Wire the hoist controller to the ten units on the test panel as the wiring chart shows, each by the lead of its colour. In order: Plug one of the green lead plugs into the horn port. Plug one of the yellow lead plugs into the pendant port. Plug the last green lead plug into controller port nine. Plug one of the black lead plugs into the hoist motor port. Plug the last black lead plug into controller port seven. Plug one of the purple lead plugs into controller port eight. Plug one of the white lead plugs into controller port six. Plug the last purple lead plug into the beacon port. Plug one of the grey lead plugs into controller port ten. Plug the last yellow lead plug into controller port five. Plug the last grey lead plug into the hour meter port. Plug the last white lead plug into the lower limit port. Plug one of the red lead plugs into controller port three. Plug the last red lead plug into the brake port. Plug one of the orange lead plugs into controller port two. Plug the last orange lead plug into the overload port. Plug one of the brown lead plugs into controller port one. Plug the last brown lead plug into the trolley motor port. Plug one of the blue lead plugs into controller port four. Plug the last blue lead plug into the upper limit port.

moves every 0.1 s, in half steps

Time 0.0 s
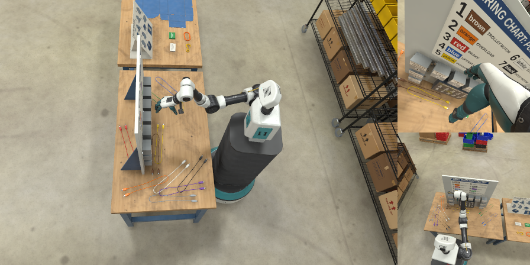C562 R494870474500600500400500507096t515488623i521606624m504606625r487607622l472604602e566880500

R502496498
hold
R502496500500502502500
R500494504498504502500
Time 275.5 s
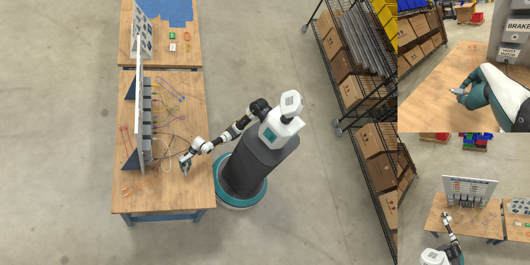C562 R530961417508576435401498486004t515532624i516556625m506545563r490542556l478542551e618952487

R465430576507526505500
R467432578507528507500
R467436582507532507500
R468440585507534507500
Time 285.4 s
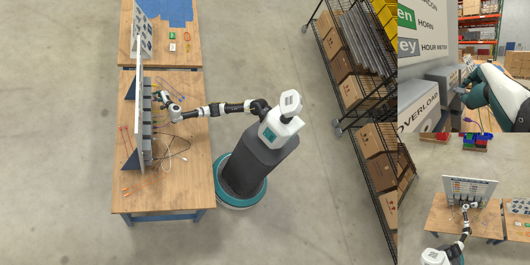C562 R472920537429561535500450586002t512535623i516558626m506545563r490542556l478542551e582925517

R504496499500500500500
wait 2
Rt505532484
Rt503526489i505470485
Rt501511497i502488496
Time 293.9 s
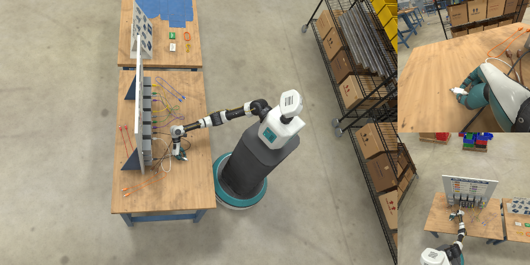C562 R530988447561572467452500412003t515532624i516557625m507544572r490540564l479539557e586933504

Rt501514496i502486495m500500497r500500497l501501498
Rm500500497r500500497l500500498
Rm500500497r500500497l500500498
hold
R502492500m500500497r500500497l500501498
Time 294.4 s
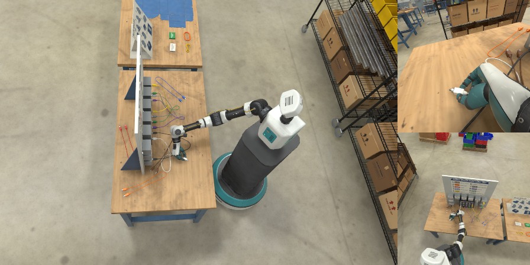C562 R530988447561572467452500412003t515532624i516557625m507544568r491540560l479540554e586933504

R502470500
R500444500500502500500m500500497r499501498l500501498
R488426502508510499500
R472422502516520498500
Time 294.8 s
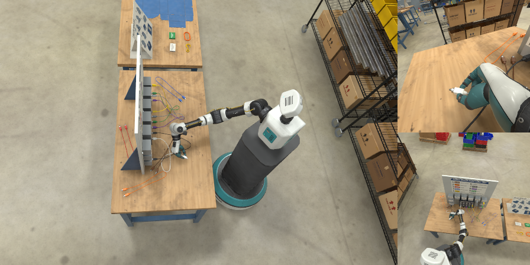C562 R528977447559573467448503415003t515532624i516557625m507544564r490541557l478541552e587933508

R458422504520532499500m500501498r500501499l500501499
R452426505524540499500
R453432509524546501500
R457436510523548503500r500502499
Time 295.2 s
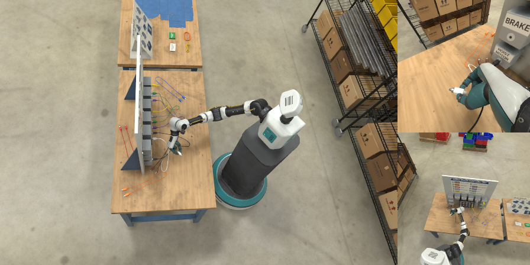C562 R517963449549579463426516435004t515532624i516557625m507545563r490541556l478542551e585931512

R462446514521546505500
R464448515521548505500
R468452517517548508500
R473454520515550508500
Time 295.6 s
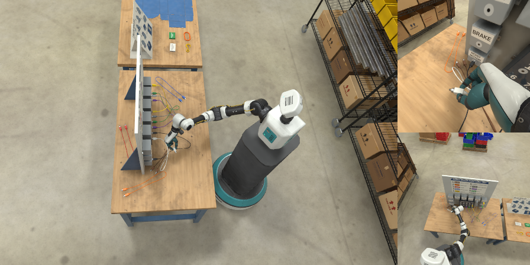C562 R509953452532586460408519467004t515532624i516557625m507545563r490543556l478542551e586931513

R475458524514550510500
R479460523514550510500
R481462525512548510500
R484460527508548513500
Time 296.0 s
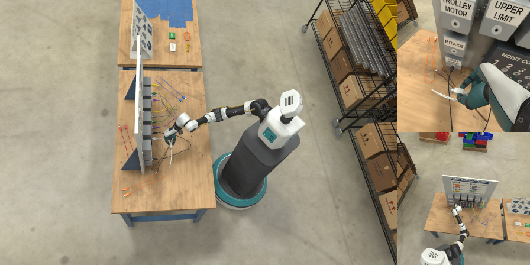C562 R503945458511591460401514504004t515532624i516557625m507545563r490543556l478542551e587933511

R488462530508550515500
R490462532506550515500
R492464531504550516500
R495464533505548518500
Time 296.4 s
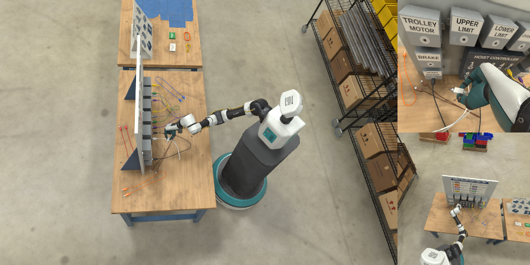C562 R499938465486592464408502539004t515532624i516557625m507545563r490543556l478542551e589935508

R499464535505548518500
R501464536503548518500
R503464536503548520500
R503464536501548520500
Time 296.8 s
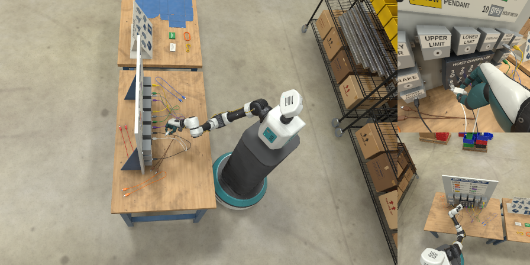C562 R498931473462589474428489569004t515532624i516557625m507545563r490543556l478542551e591938502

R505466536501548522500
R507466535501548522500
R511466535501546522500
R511466535501546522500
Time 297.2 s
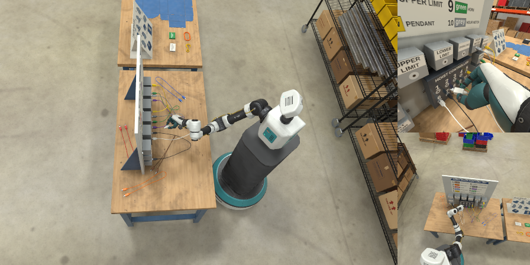C562 R499924481443581491457480588004t515533624i516557625m507545563r490543556l478542551e592939496

R513466534501546524500
R511466533502546526500
R492476525503538522500
R468488517502526516500
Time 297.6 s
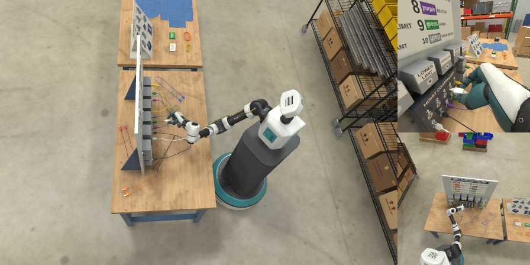C562 R497918488430571511489474596004t515533624i516557625m507545563r490543556l478542551e591938491

R451498509501514508500
R442504502
R441504498
R449502497
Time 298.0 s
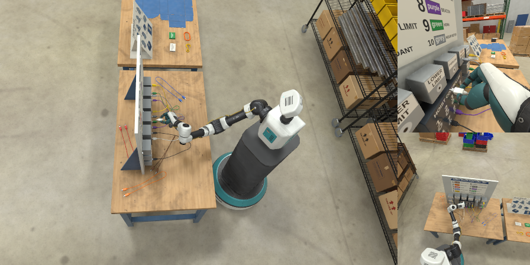C562 R486919489429569514494474596004t515533624i516557625m507545563r490543556l478542551e585932487

R471500498
R492498499
hold
hold
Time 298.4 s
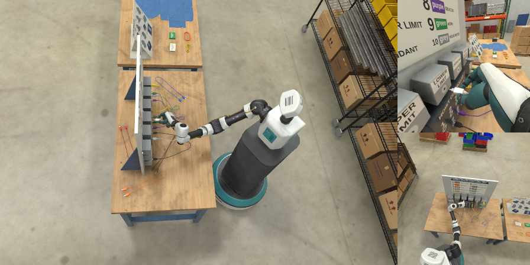C562 R482920489429569514493474596004t515533624i516557625m507545563r490543556l478542551e583930486

hold
hold
R498496498500502500500
R493496497500504500500
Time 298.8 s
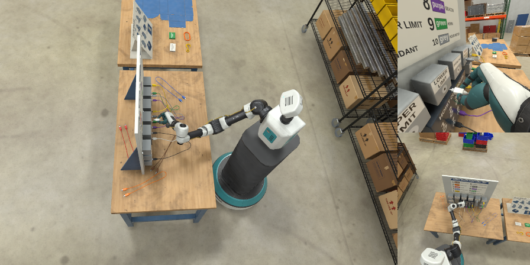C562 R482920489429569514494474596004t515533624i516557625m507545563r490543556l478542551e583930486

R491496495500504500500
R491496495500504500500
R493496497
R494496499
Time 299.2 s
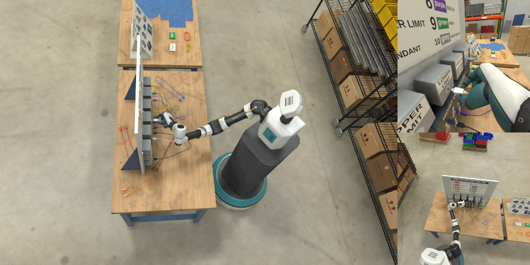C562 R479920488430570516496474597004t515533624i516557625m507545563r490543556l478542551e581927483

R494496501500500500500
R494496501
R496496499
R495496497
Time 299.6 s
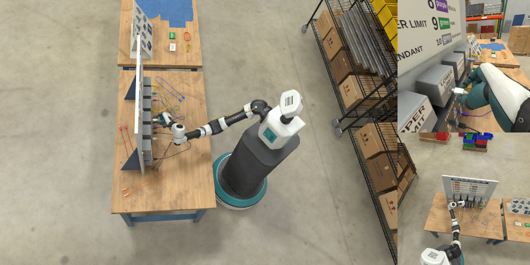C562 R478920488430570516496474597004t514533624i516557625m507545563r490543556l478542551e581926483

hold
R498498498
hold
hold
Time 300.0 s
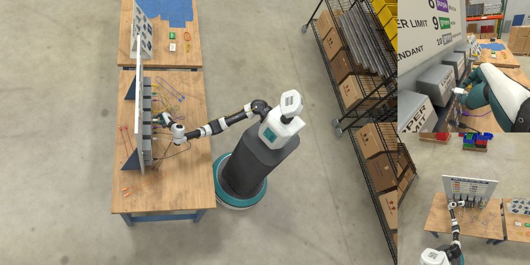C562 R478920488430570516496474597004t514533624i516557625m507545563r490543556l478542551e580926482

hold
R499496496t504518495i503482493m500500501
Rt506528488i506472486r500500501l500499501
R495496495t506534484i507466481
R491498493i507465480
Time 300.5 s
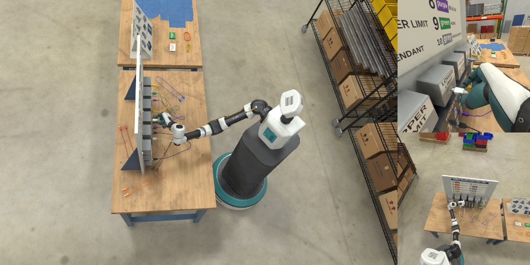C562 R477920488430570516497474597002t514534624i516557626m507545563r490543556l478541552e580925482

R487498492m500500499r500500499l500500499
R485500492
R482502490
R482504488
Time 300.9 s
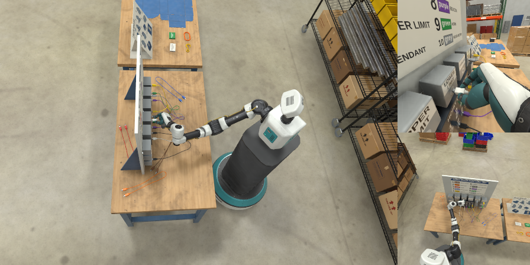C562 R476919487430570517497474596002t513535623i516558626m507545563r490543556l478541551e579924480

R482504488
R484502488
R484502488
hold
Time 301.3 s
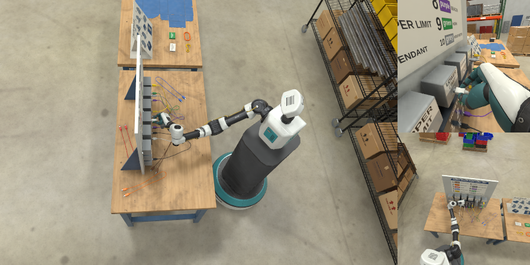C562 R475920487430570517498474596001t512535623i516558626m507545563r490543556l478541551e579923480

R493502491
R499500494
R506500497
R510498499t506533484
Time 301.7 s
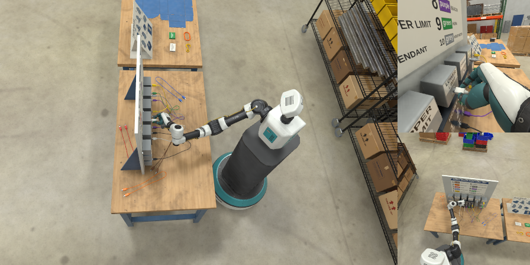C562 R476920487430570517497474597002t513535623i516558626m507545563r490543556l478541551e579924481

R510498499
hold
hold
hold
R504494499500500500500
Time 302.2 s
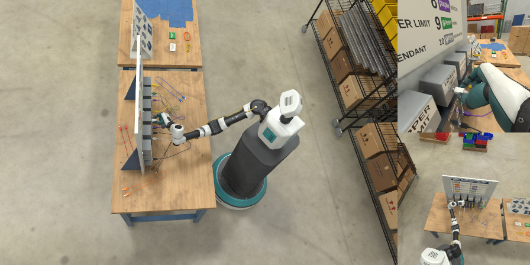C562 R476920487430570516497474597002t514535624i516558626m507545563r490543556l478541551e580925481

hold
hold
R506496499
R504496499
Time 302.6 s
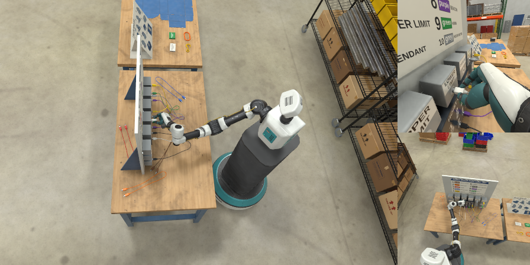C562 R476920488430570516497474597002t514535624i516558626m507545563r490543556l478541551e580925481

hold
hold
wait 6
Rt502520493i503479491
Rt500502500i500498500
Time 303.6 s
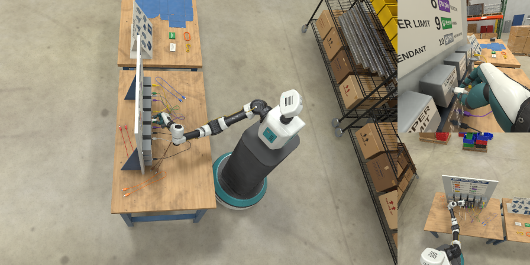C562 R476920488430570516497474597002t514534624i517558626m507545562r490543556l478541551e580925481

Rt500498500i499502500
R502496500t500496500i499504500
Rt500492500i499509499m500500502r500499502l500500501
Rt501491500i499510499m500499505r500499504l501499503
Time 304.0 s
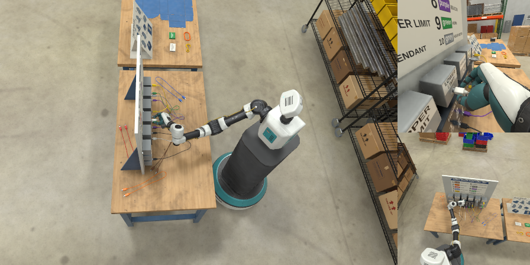C562 R476920488430570516497474597012t513528624i516565626m507545564r490542557l478541551e580925481

Rt501495500i499506499m500497506r500498507l501498506
Rt501499500i499501500m499499507r500499506l500499504
Rm499500506l500500502
Rm500502504r500500502l500500502
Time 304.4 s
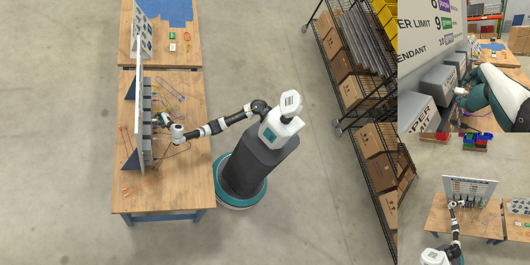C562 R476920488430570516497474597016t514525624i515569625m506543571r490541563l478540556e580925481

Ri500499500m500500502r500500502
Rm500500502
Rr500500502l501500502
R516490498
R537478493
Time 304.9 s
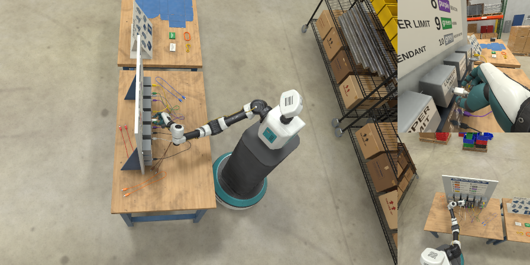C562 R476920488430570516497474597016t514525624i515569626m506543574r490540566l479539559e580925482

R557470492
R564470493
R564476497
R566478498
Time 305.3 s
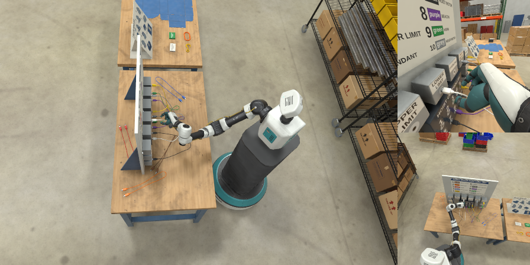C562 R489914486430569516497474597016t514525624i515569626m506543574r490541566l479540559e584931483

R566488494499492496500
R560510483501476490500
R553530474502464486500
R544542471502456486500
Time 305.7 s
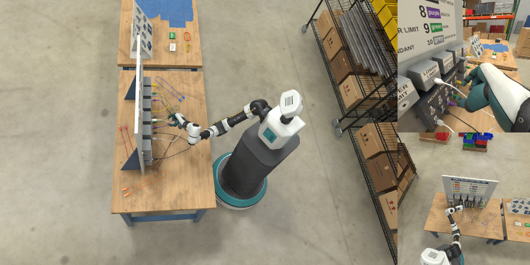C562 R501917483433574506481474595016t514525624i515569626m506543574r490541566l479540559e592938487

R542546468502452484500
R542548468502452484500
R544546467502452486500
R548546467502450486500
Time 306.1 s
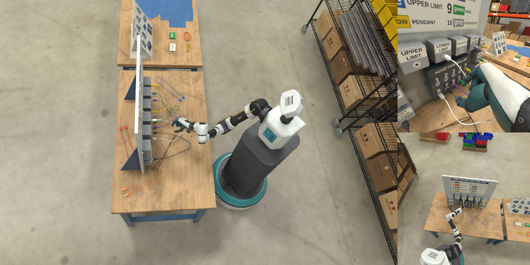C562 R509926476441580488451477584016t514525624i515569626m506543574r490541566l479540559e602946496

R549546465502450486500
R549546465502452486500
R553546464502450486500
R555546464502450488500
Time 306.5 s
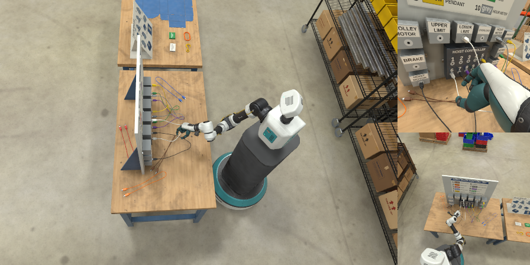C562 R521938468460586469420483557016t514525624i515569626m506543574r490541566l479540559e611950507

R557546463502450488500
R557546463502450488500
R559544463500450488500
R562544465500450488500
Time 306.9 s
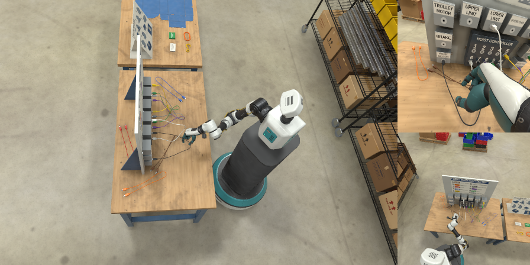C562 R532947461478589461405489529016t514525624i515569626m506543574r490541566l479540559e619950518

R564544466498450488500
R564544468498452488500
R562542471499454490500
R557536476497458492500
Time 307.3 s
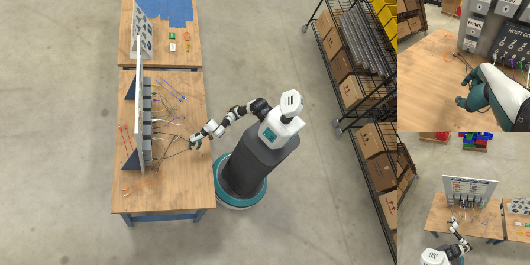C562 R547958453503590456401498489016t514525624i515569626m506543574r490541566l479540559e624948528

R550530481497464492500
R542526484497468492500
R533518487497476494500
hold
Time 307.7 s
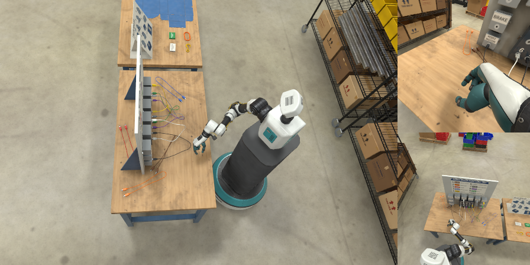C562 R557964450517589457406502467016t514525624i515569626m506543574r490541566l479540559e626945534

hold
R500498498
hold
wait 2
R499500496
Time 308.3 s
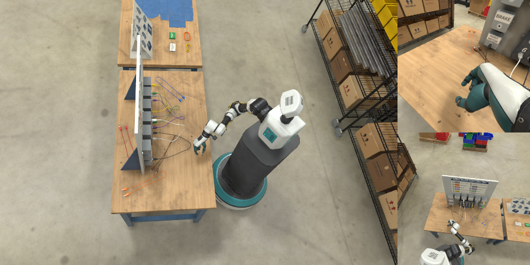C562 R558964450518588457406502466016t514525624i515569626m506543574r490541566l479540559e626945535

hold
hold
hold
B501502500
B505507500
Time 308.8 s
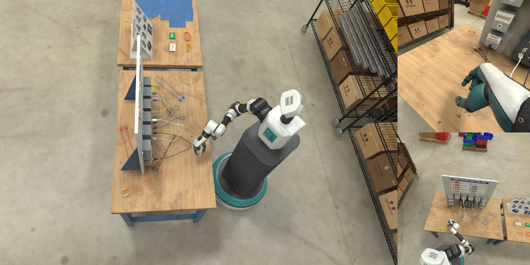C562 R557964450518588457406502466016t514525624i515569626m506543574r490541566l479540559e626945534

B510514500
B516523501
B522531501
B527538501
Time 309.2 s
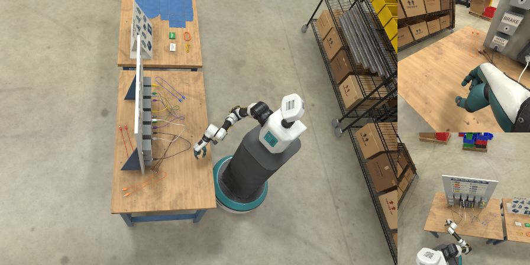C562 R558964439518588457406502466016t514525624i515569626m506543574r490541566l479540559e627946522

B531544501
B535548501
B538553501
B539555501
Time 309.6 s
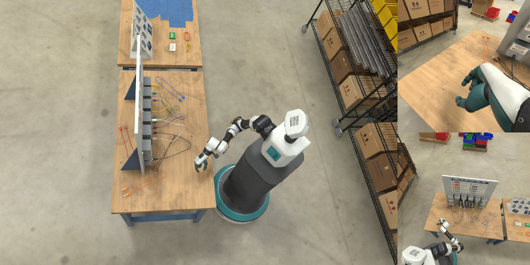C562 R559964417518588457406502466016t514525624i515569626m506543574r490541566l479540559e628946497

B540556502
B540556502
B539556501
B538553501
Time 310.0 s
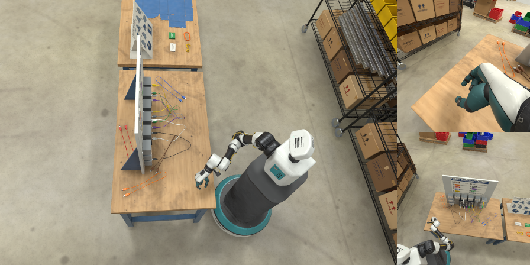C562 R561964387518588457406502465016t514525624i515569626m506543574r490541566l479540559e630945469

B536550501
B532544501
B527538501
B523532501
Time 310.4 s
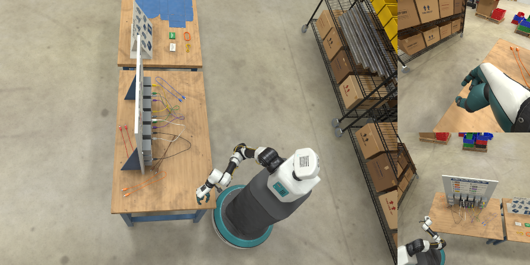C562 R563965359518588457406502465016t514525624i515569626m506543574r490541566l479540559e630945445

B517525501
B511516501
B506508500
B502503498
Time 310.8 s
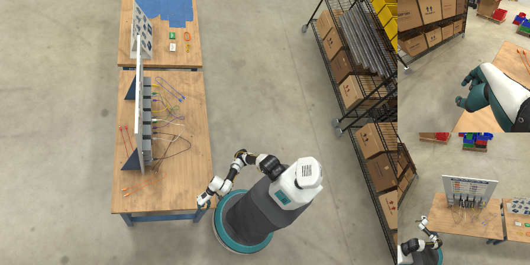C562 R564965349518589457406502465016t514525624i515569626m506543574r490541566l479540559e631945436

B503504493
B505507486
B508511478
B511514471
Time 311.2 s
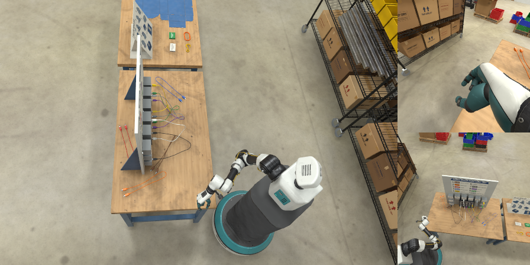C562 R563964351517588456405502469016t514525624i515569626m506543574r490541566l479540559e634946433

B514518465
B516521459
B518524452
B521527447
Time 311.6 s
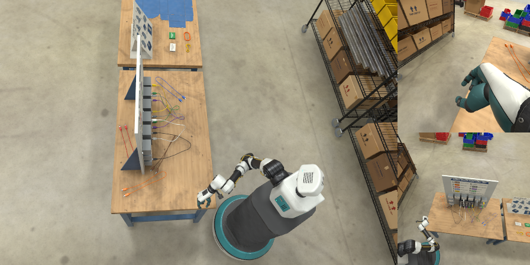C562 R563964354511588454402502480016t514525624i515569626m506543574r490541566l479540559e643946428

B523529442
B525532437
B528534432
B529536428
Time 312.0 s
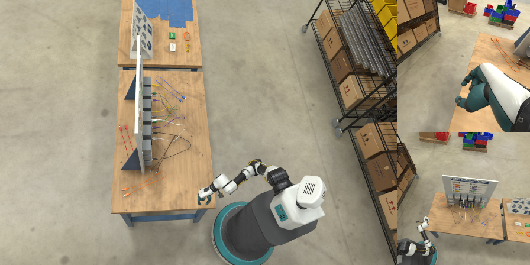C562 R563964359503588453400502498016t514525624i515569626m506543574r490541566l479540559e655945417

B531538423
B532540421
B534541418
B535542415
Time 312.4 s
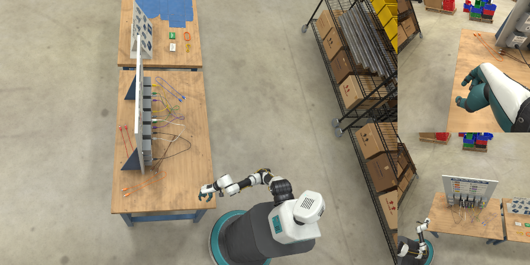C562 R563964365493588454402502518016t514525624i515569626m506543574r490541566l479540559e667945400

B535542414
B535542414
B535542415
B535542415
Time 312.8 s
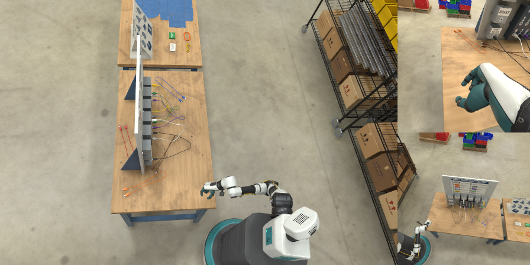C562 R566964371482588457410502543016t514525624i515569626m506543574r490541566l479540559e675945380

B535542414
B534541416
B534541417
B533540419
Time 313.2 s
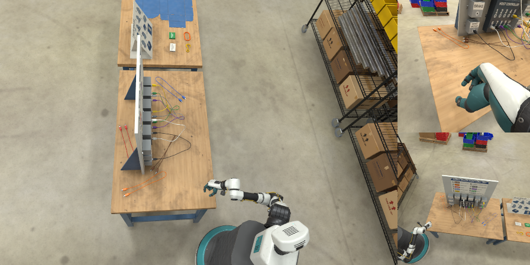C562 R571964377470588464425502566016t514525624i515569626m506543574r490541566l479540559e678945358

B532539423
B530537426
B528534431
B526532435
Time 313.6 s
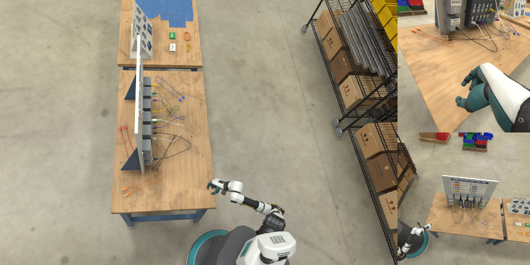C562 R575964381463588471442502581016t514525624i515569626m506543574r490541566l479540559e676945339

B524530441
B522528445
B519525450
B516522457
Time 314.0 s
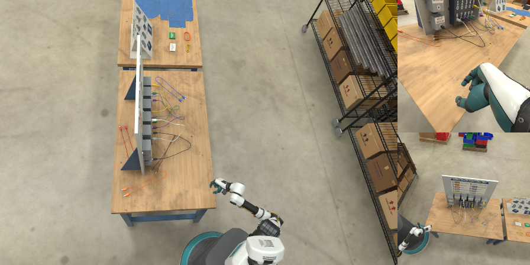C562 R579965383459588478456502590016t514525624i515569626m506543574r490541566l479540559e671945325

B514519464
B512515471
R500498500 B509511477
B506508483
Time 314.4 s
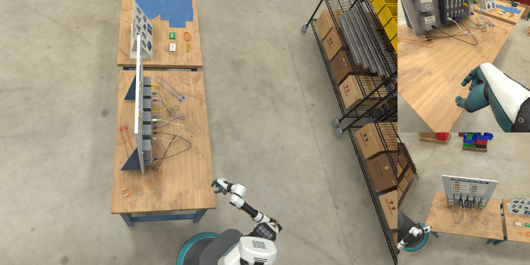C562 R581964384457588481464502593016t514525624i515569626m506543574r490541566l479540559e668945318

B503505490
B502503497
B503504500
B506508501
